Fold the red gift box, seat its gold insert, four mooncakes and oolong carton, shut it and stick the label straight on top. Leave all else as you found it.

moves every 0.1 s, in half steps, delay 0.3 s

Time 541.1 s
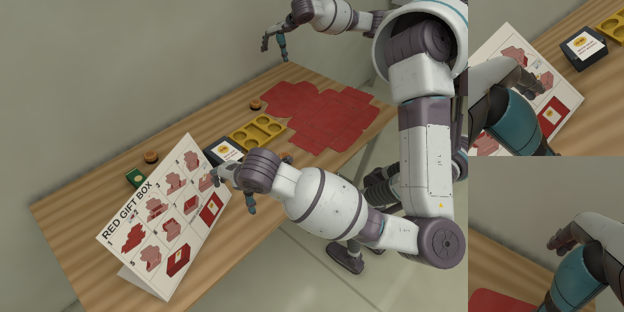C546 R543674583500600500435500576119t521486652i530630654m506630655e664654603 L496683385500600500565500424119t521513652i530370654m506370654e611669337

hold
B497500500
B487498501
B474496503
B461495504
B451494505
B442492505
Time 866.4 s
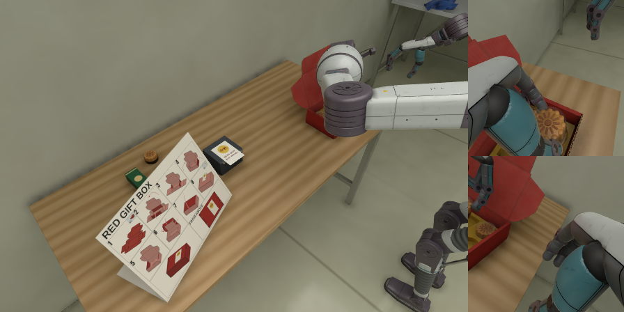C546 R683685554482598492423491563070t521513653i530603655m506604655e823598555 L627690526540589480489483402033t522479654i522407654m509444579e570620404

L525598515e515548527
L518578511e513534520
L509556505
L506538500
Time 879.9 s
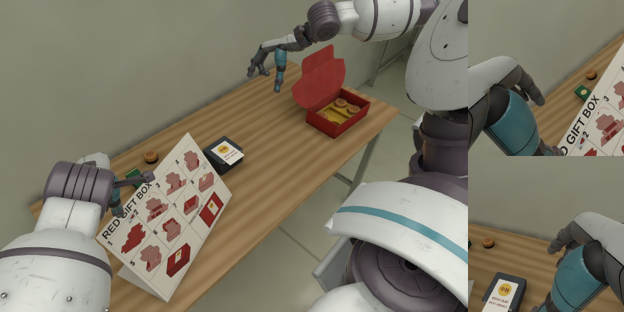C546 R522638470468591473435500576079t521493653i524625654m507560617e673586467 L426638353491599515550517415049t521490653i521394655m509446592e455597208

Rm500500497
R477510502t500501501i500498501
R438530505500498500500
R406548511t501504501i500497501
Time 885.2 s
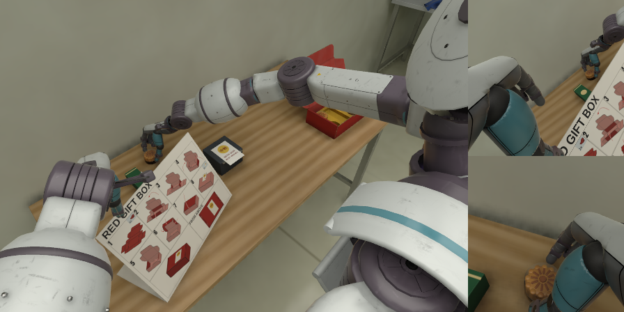C546 R406719467470590469428500570040t522516653i522599655m509554592e547628448 L426638353491599515550517415049t521490653i521394655m509446592e455597208

Rt500506500i500494500m500500498
Rt500512499i501488499m500499496
Rt500512499i501488499
Rt501514498i502487498m500500496
Rt501513498m500500496
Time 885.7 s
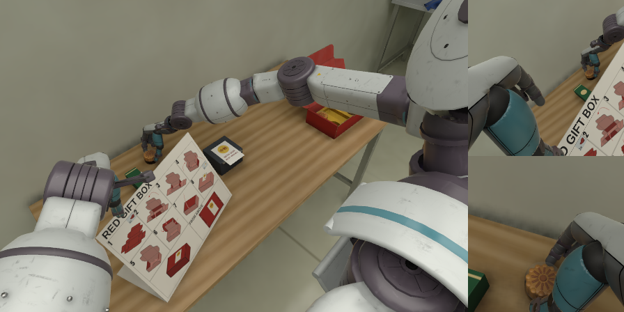C546 R406719467470590469428500570034t522520653i522594655m509554591e547628448 L426638353491599515550517415049t521490653i521394655m509446592e455597208

Rt501513498m500500496
Rt501513498i501487498m500500496
Rm500500496
hold
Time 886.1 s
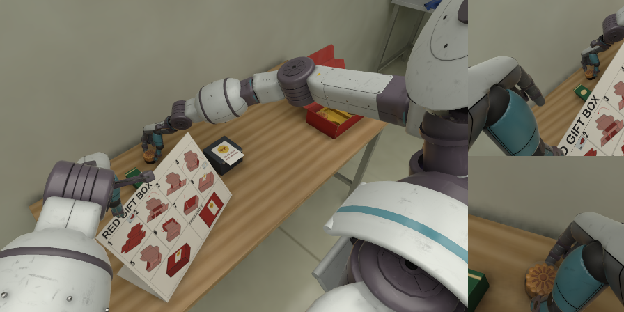C546 R406719467470590469428500570032t521521653i522594655m509554586e547628448 L426638353491599515550517415049t521490653i521394655m509446592e455597208

Rm500500497
hold
Rm500501498
hold
Rm500502498
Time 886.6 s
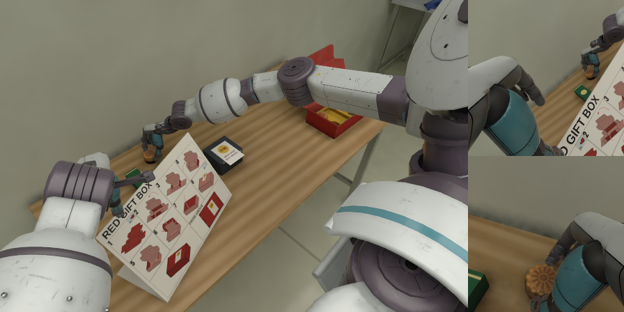C546 R406719467470590469428500570032t521521653i521593654m509554580e547628448 L426638353491599515550517415049t521490653i521394655m509446592e455597208

hold
hold
R502498499
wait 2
R500500500
hold
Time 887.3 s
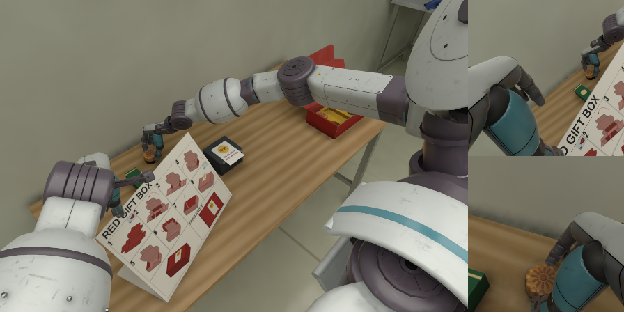C546 R407719467470590469428500570033t521521653i521594654m509556578e547628448 L426638353491599515550517415049t521490653i521394655m509446592e455597208

R500492500
R502478501
R505458505
R510442509501498498500
R521428514501494498500e530450535
